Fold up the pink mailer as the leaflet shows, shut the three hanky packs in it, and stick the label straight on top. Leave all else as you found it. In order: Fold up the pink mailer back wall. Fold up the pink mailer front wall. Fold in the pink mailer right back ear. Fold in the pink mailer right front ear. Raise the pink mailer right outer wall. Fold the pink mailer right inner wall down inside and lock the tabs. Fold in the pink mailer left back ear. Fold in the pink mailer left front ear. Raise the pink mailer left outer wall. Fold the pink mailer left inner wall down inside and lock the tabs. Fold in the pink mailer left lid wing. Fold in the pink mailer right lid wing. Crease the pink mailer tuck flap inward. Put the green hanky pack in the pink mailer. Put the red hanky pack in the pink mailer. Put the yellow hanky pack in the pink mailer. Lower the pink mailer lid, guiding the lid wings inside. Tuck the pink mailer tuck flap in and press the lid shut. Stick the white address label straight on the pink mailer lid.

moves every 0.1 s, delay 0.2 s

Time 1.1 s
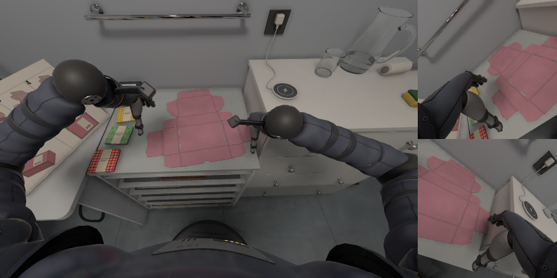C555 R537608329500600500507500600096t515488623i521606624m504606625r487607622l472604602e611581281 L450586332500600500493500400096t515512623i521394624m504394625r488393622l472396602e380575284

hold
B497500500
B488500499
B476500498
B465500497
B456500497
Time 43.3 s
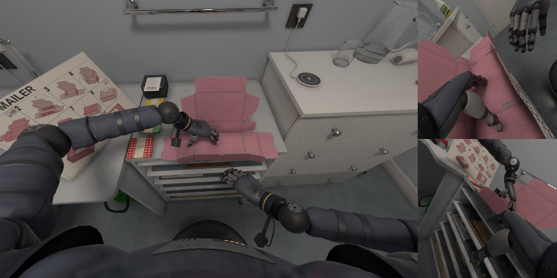C555 R522644292472591529437459566096t520492624i521606624m504607625r488609621l472603603e626587244 L492636340499600505401500487096t516512623i521396625m504394625r488393621l472397603e398577302

Rt498499500
hold
hold
R515486509496503498500t500504501i500492501m500496500r500496500l500496502
R529472516492505496500t500512501i500483501m500488500r500488500l500489505e518459509
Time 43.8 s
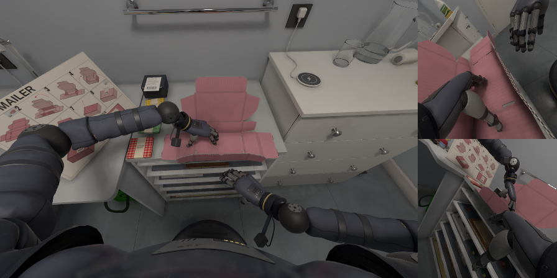C555 R522644293472591529437459566096t515488623i521606624m504607625r488607622l472602603e626587244 L492636340499600505401500487096t516512623i521396625m504394625r488393621l472397603e398577302

R532470517491504496500t500513501i500485501m500488500r500488500l500489505
R528475514492504496500t500512501i500487500m500488500r500488500l500488503
R522478511493504496500i500488500m500488500r500488500l500495501 Lm499505503
R518479512493503497500t500505498i500495500m500488500r500488500l500496500
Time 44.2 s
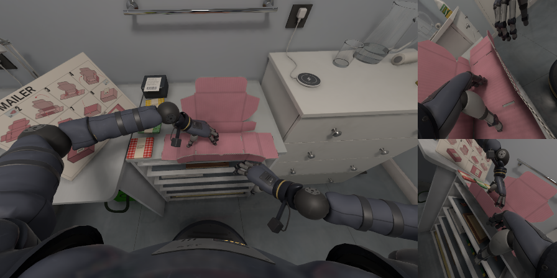C555 R535633298479596520439471574075t515502626i521589625m504594625r488594622l473589609e633570246 L492636340499600505401500487096t516512623i521396625m504394625r488393621l472397603e398577302

R517478516493503497500t500508499i500495500m500489500r500490500l500497500 Lm499505503
R517477520493504497500t500510500m500495500r500495500
R513481520494503498500t500503500i500497500m500499500r500497500
R510487518495503498500t501513499i500491499m500496499
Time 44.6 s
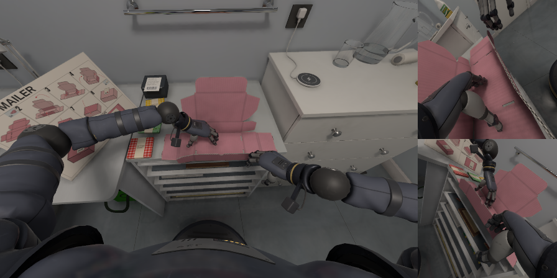C555 R543622304484598512442481580056t515510624i521581625m504581625r488581622l473583610e635561246 L492636340499600505401500487096t516512623i521396625m504394626r488393621l472397603e398577302

R507493516497503499500t500501500i500499500m500499500
R507498518499504499500t500514498i500494499m500495499
R510502528501508499500t499497500i500504500m500501500
R512506538501511499500 Lm499505501
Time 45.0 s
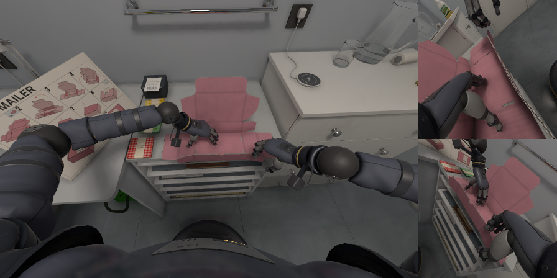C555 R547618311487599508446486583045t515517624i521576625m504579625r488580622l473583610e635559248 L492636340499600505401500487096t516512623i521396625m504394626r488393621l472397603e398577302

R513509545501513499500i500505501
R512511549501514499500
R511513550501514499500e488513527
R511514550501513499500e487511527
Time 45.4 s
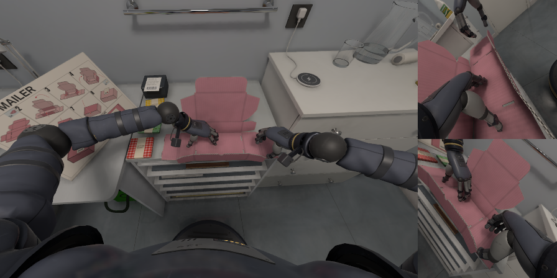C555 R553622332490599512465485592050t515514624i521580626m504579625r488580622l473583610e632563257 L492636340499600505401500487096t516512623i521396625m504394625r488393621l472397603e398577302

R512510548501507501500e489506522
R513505544500500502500e493498517
R511501531500498502500e495496512
R506499519500498501500e498497506 Lm499505503
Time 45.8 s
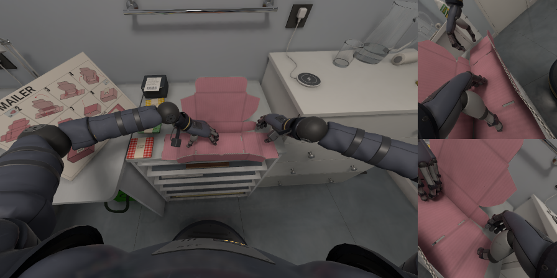C555 R558625350490599513472485595050t515514624i521580626m504579625r488580622l473583610e628565267 L492636340499600505401500487096t516512623i521396625m504393625r488393621l472397603e398577302

R503498513500498501500
R503498512500498501500
R501503510
R498507508500499500500
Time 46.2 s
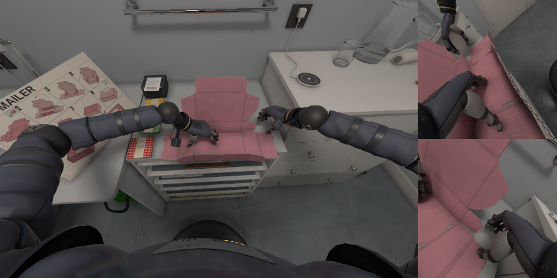C555 R560624356488599512469485594050t515514624i521580626m504579625r488580622l473583610e626564270 L492636340499600505401500487096t516512623i521396625m504393625r488393621l472397603e398577302

R497509507500498500500
R497509507
R497509507500499501500 Lm498506502
R496509506499499501500
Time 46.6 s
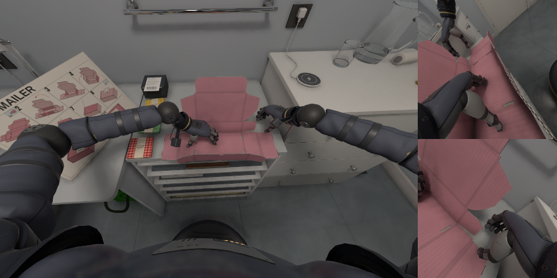C555 R558627359488598512468484593050t515514624i521580626m504579625r488580622l473583610e625566272 L492636340499600505401500487096t516512623i521396625m504393625r488393621l472397603e398577302

R495510504499499501500
R493510501500498501500
R492511497500497501500
R492510492499498501500 Lm499505502
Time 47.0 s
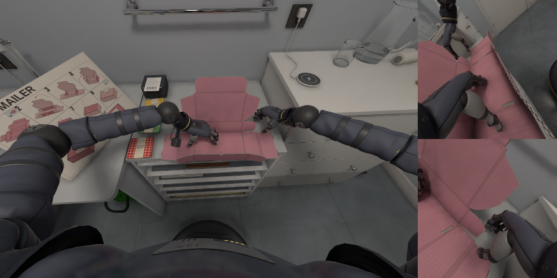C555 R556631360486598511466484593050t515514624i521580626m504579625r488580622l473583610e623568274 L492636340499600505401500487096t516512623i521396625m504394625r488393621l472397603e398577302

R496504476498501503500
R499498460497503504500
R493496460496505504500
R483498469495506505500
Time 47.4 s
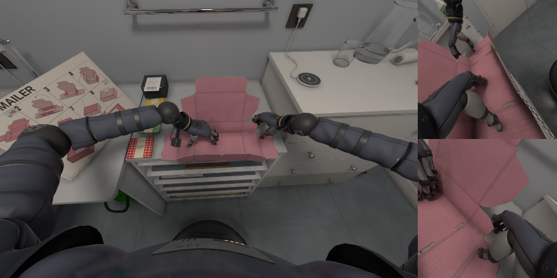C555 R554632349482598509467485593051t515514624i521580626m504579625r488580622l473583610e626569267 L492636339499600505401500487096t516512623i521396625m504394625r488393621l472397603e398577301

R474500480495506504500i501497499
R469501488496507503500e490512511
R467502496496508502500
R467503503496508502500
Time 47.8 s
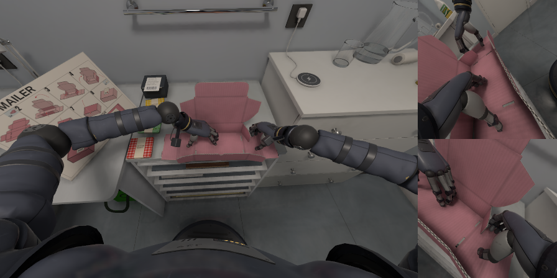C555 R543632339477597505477489597050t515514624i521579625m504579625r488580622l473583610e625573267 L492636340499600505401500487096t516512623i521396625m504394625r488393621l472397603e398577302

R472504509497507502500
R479505514497506502500
R486503516498505501500i500500501
R491502516499503501500i500501501
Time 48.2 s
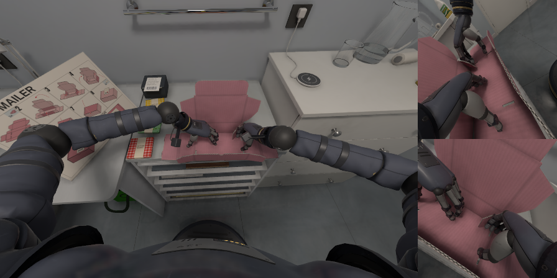C555 R531633341474597503489494599050t515514624i521578625m504579625r488580622l473583610e617580276 L492636340499600505401500487096t516512623i521396625m504394625r488393621l472397603e398577302

R495501511499502501500
Rm500501501
hold
hold
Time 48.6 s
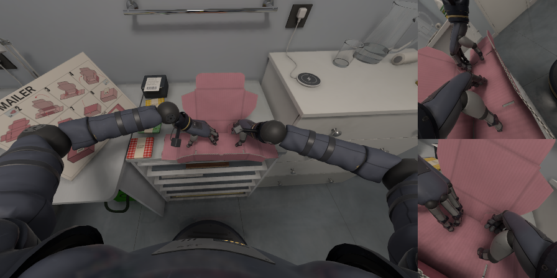C555 R529633345473596503492495600050t515514624i521579626m504578625r488580622l473583610e614581279 L492636340499600505401500487096t516512623i521396625m504394625r488393621l472397603e398577302

hold
Rm500502500
R501502503
R501503503
hold
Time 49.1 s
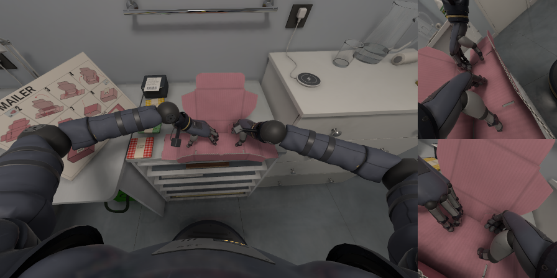C555 R529633345474596503492495600050t515514624i521579626m504578626r488580622l473583610e614581279 L492636340499600505401500487096t516512623i521396625m504394625r488393621l472397603e398577302

Rm500502500
Rm500502500
hold
hold
Rm500502500
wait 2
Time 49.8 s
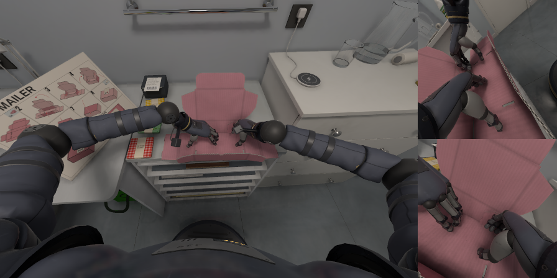C555 R529633346474596503492495600050t515514624i521579626m504579625r488580622l473583610e614581279 L492636340499600505401500487096t516512623i521396625m504393625r488393621l472397603e398577302

hold
hold
hold
Lm500505502
hold
hold
hold
Lm499505502
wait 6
R501501499500499500500m499502501
R503502494
R511500488501496499500
R519498485502493498500e519486484
R526497488503492497500m500499499
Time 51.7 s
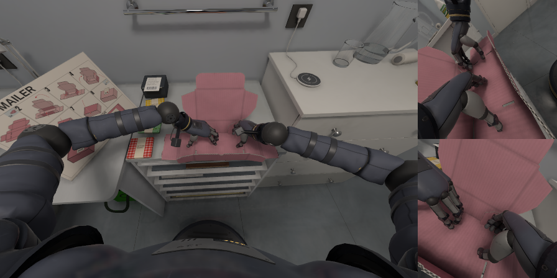C555 R532633341475597504488493599051t515514624i521579626m503581626r488580622l473583610e616580276 L492636340499600505401500487096t516512623i521396625m504393625r488393621l472397603e399577302

R531498494503492498500
R532499501503492498500m501499499
R530501507503492498500
R518501508
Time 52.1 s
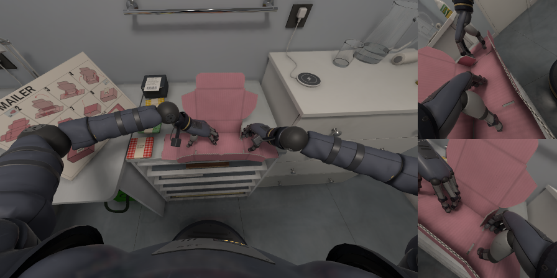C555 R544632339477597506477489597050t515514624i521579626m503580625r488580622l473583610e625573267 L492636340499600505401500487096t516512623i521396625m504393625r488393621l472397603e398577302

R506501505
R501501502
R500501501
hold
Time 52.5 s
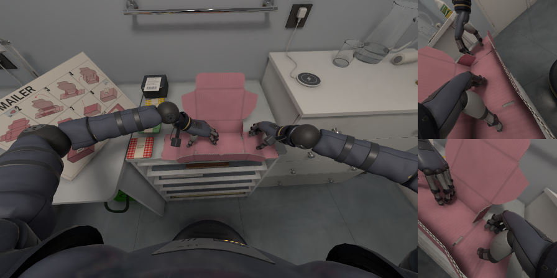C555 R549632341478597506473488596050t515514624i521579626m504580625r488580622l473583610e627570265 L492636340499600505401500487096t516512623i521396625m504393625r488393621l472397603e398577302

hold
hold
R499502500
hold
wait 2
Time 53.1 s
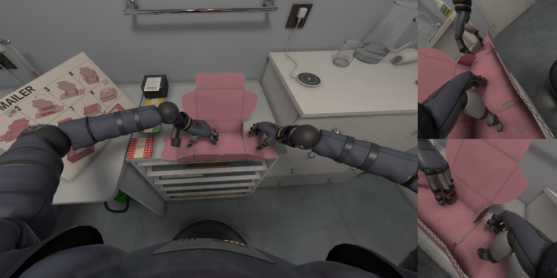C555 R548632340478597506473488596050t515514624i521579626m504580625r488580622l473583610e627570265 L492636340499600505401500487096t516512623i521396625m504393625r488393621l472397603e398577302

R495483503502501497500
R489467503504502495500 Lm498506502
R479467503505502494500e494496516 Lm498506503
R474478503505502495500
R481496504503502497500
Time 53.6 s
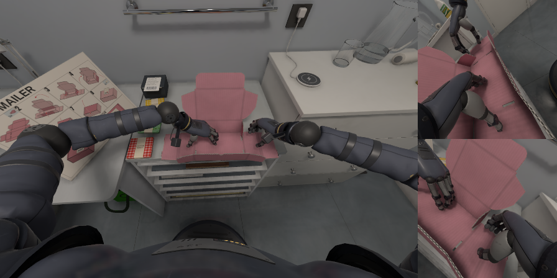C555 R545623341483598511474485595050t515514624i521579626m504580625r488580622l473583610e626569269 L492636340499600505401500487096t516512623i521396625m504394625r488393621l472397603e398577302

R493512503
R500515496 Lm499506502
R502514489
R502515487i499503500
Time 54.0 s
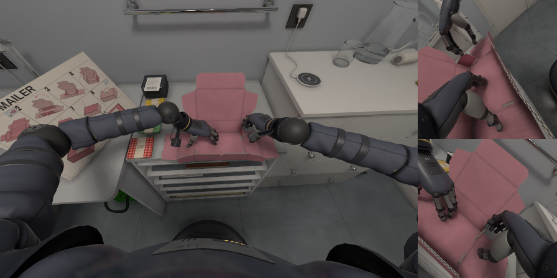C555 R539621341487598515475482595049t515514624i522577625m504580625r488580622l473583610e623572272 L492636340499600505401500487096t516512623i521396625m504393626r488393621l472397603e399577302

R502513488i499504500
R502503488i499505500
R504493488499499500500 Lm500506502
R511488492503494501500i501500500
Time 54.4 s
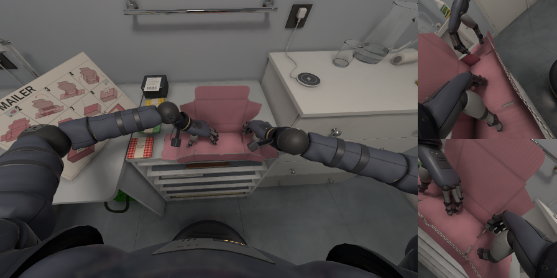C555 R539625335487598516476482595051t515514624i521580625m504580625r488580622l473583610e624574268 L492636340499600505401500487096t516512623i521396625m504394625r488393621l472397603e398577302

R518490494506489503500i501499500
R520493492508488505500
R519494489509487505500i500499500 Lm499506502
R516495484509487504500
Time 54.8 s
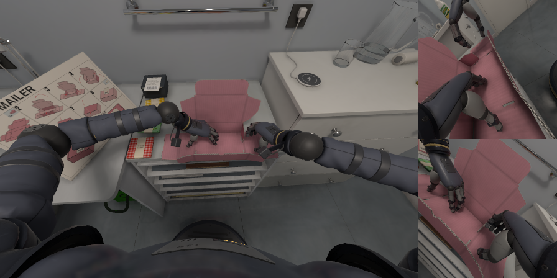C555 R544620331482596520466475591051t515514624i521580625m504580625r488580622l473583610e631567257 L492636340499600505401500487096t516512623i521396625m504394625r488393621l472397603e398577302

R511498480508488505500 Lm499505502
R503505477508488505500
R497513478509487505500
R492523489508487504500
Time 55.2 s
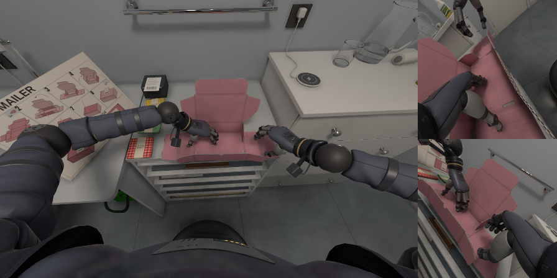C555 R550618323471591529452460579051t515514624i521580625m504580625r488580622l473583610e636561242 L492636340499600505401500487096t516512623i521396625m504394625r488393621l472397603e398577302

R490529503507488504500
R493519521505489504500
R498505535503490503500
R494497538503490503500
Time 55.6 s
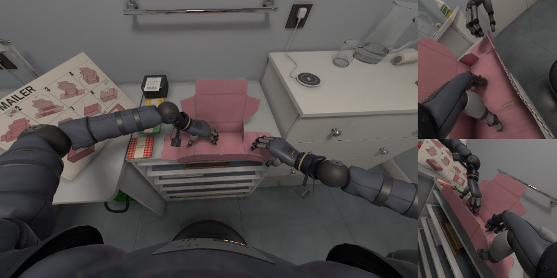C555 R546628320460586533442449563051t515514624i521580625m504580625r488580622l473583610e634570242 L492636340499600505401500487096t516512623i521396625m504394625r488393621l472397603e398577302

R485498532503489503500e489508533
R477500524500487504500e486510534
R471501516497486504500t499502500
R468503507495486504500
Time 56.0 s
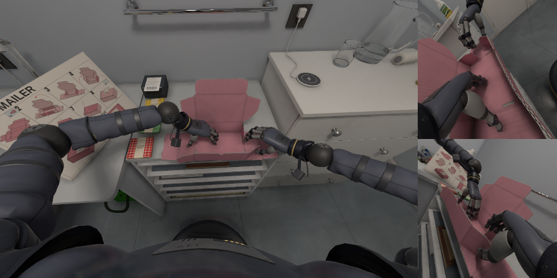C555 R541627334450582529435443550052t516513624i521580625m504580625r488580622l473583610e629572258 L492636340499600505401500487096t516512623i521396625m504394625r488393621l472397603e398577302

R467504498495486504500
R472505490495487504500
R479505486495488503500t500502501
R487504487496490502500t501502501
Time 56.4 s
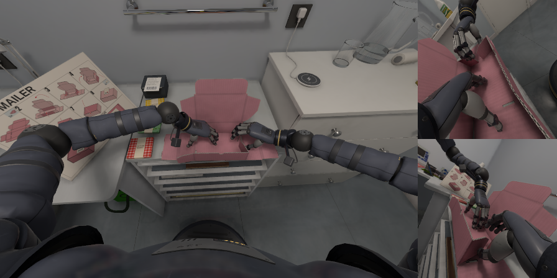C555 R527628334441580511429442539051t514514624i521580625m504580625r488580622l473583610e623575270 L492636340499600505401500487096t516512623i521396625m504394625r488393621l472397603e398577302

R492503489497493502500
R496503493
hold
R500501501500500500500
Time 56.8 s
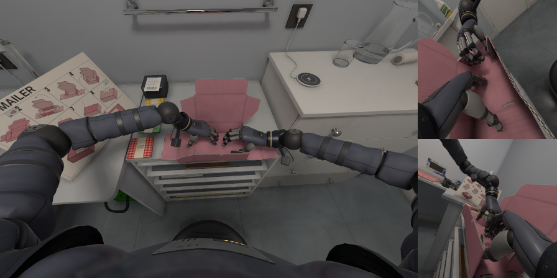C555 R521629328438578499426441532049t514515625i521580625m504580625r488580622l473583610e621576272 L492636340499600505401500487096t516512623i521396625m504394625r488393621l472397603e398577302

Rt502499499
hold
hold
Rt501499500
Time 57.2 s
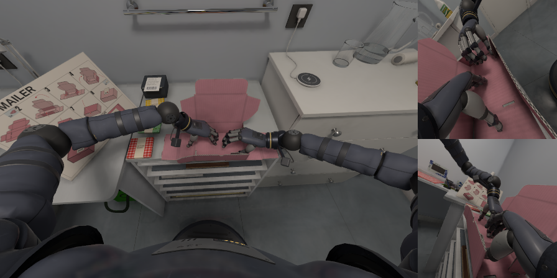C555 R521629328438578499426441532049t515515624i521580625m504580625r488580622l473583610e621576272 L492636340499600505401500487096t516512623i521396625m504394625r488393621l472397603e398577302

hold
Lm498505502
Rt501499500
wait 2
Lm499505502
hold
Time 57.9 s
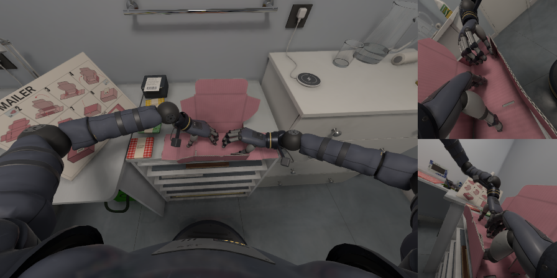C555 R521629328438578499426441532050t515515624i521580625m504580625r488580622l473583610e621576272 L492636340499600505401500487096t516512623i521396625m504394625r488393621l472397603e398577302

Rt500498500
Rt500498501
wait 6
Rt500500499
hold
R501501503
R502500505500502500500
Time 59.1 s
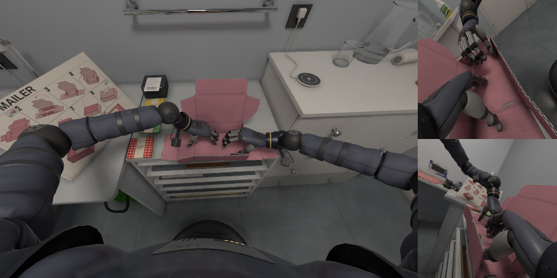C555 R521629328438578499426441532051t515514624i521580625m504580625r488580622l473583610e621576272 L492636340499600505401500487096t516512623i521396625m504394625r488393621l472397603e398577302

R508498513502507499500
R516497519504512497500
R525496518505514496500
R531496513506515496500
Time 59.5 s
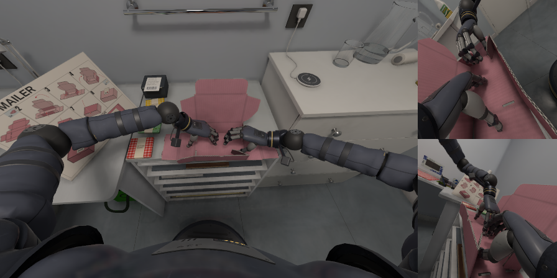C555 R525628333440580508428442538051t515514624i521580625m504580625r488580622l473583610e623575270 L492636340499600505401500487096t516512623i521396625m504393625r488393621l472397603e398577302

R532498505505514496500 Lm499505502
R528499498504513496500
R517500498
R505501500501502499500
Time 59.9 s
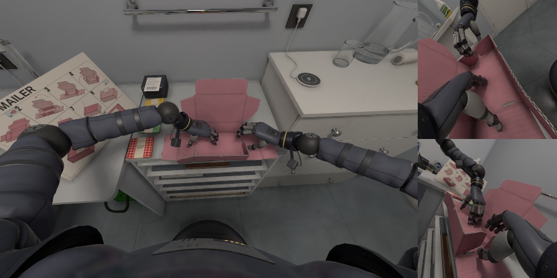C555 R539627335449582527434443549051t515514624i521580625m504580625r488580622l473583610e629572259 L492636340499600505401500487096t516512623i521396625m504394625r488393621l472397603e398577302

Lm500505502
hold
hold
hold
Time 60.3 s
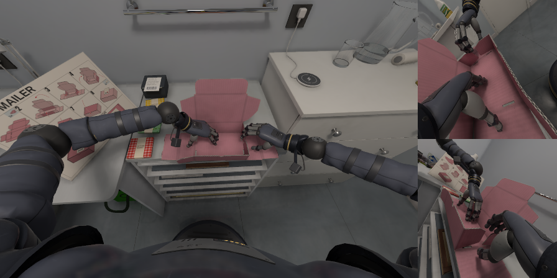C555 R540627335450582528434443549051t515514624i521580625m504580625r488580622l473583610e630572257 L492636340499600505401500487096t516512623i521396625m504393625r488393621l472397603e398577302

R498490484t500495500i500505500m500505500r500505500l500504500
R495481466499500499500
R493485456499499499500m500504500
R489496458499499499500
R478508476499499499500
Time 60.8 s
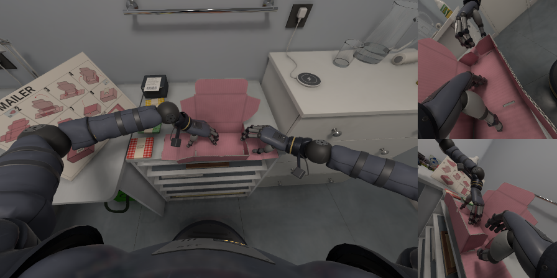C555 R538621325450582527433444549059t515510624i521584625m504584625r488584622l473586610e633566250 L492636340499600505401500487096t516512623i521396625m504393625r488393621l472397603e398577302

R469515496499499499500
R478507511499499499500
R492495518
R500493519
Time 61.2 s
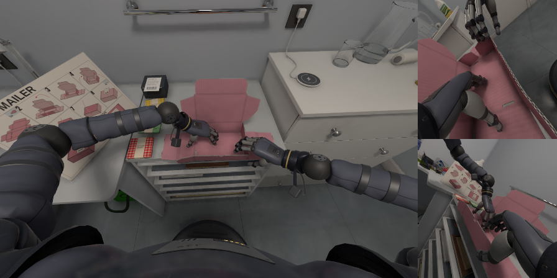C555 R528625317451583526432445548060t515509624i521584625m504584625r488585622l473587610e631569255 L492636340499600505401500487096t516512623i521396625m504393625r488393621l472397603e398577302

R501496516
R500498510 Lm498506502
R501500503
R504504492 Lm498506503
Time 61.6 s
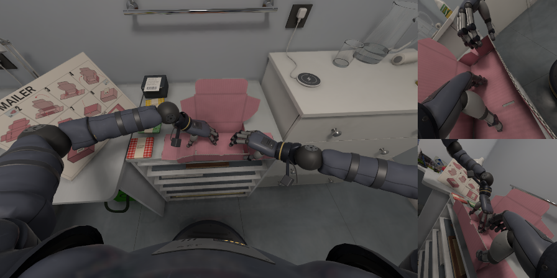C555 R528622324452584526432446548061t516508624i521584625m504584625r488585622l473587610e630567260 L492636340499600505401500487096t516512623i521396625m504393625r488393621l472397603e398577302

R510506483t499501500
R525502483501500500500
R538498488
R543502492502501500500
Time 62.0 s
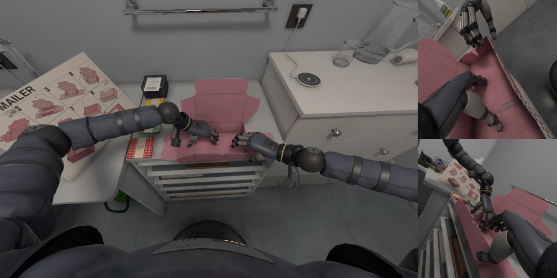C555 R531623319452584526432445548061t515509624i521584625m504584625r488585622l473587610e633567251 L492636340499600505401500487096t516512623i521396625m504394625r488393621l472397603e398577302

R543509495502501500500
R540519501502500500500 Lm499505502
R537526508502501500500
R533530515502501500500
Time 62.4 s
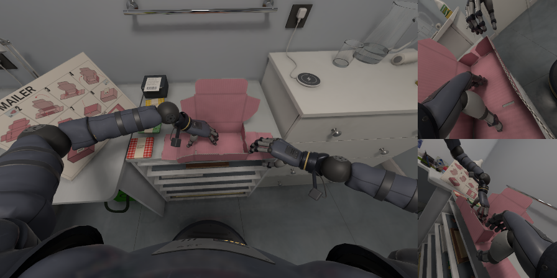C555 R550625315452583529432444547060t515509624i521584625m504584625r488585622l473587610e636564238 L492636340499600505401500487096t516512623i521396625m503394626r488393621l472397603e398577302

R528529520
R514518529501500499500
R500504536
R495487527499499499500 Lm500505501
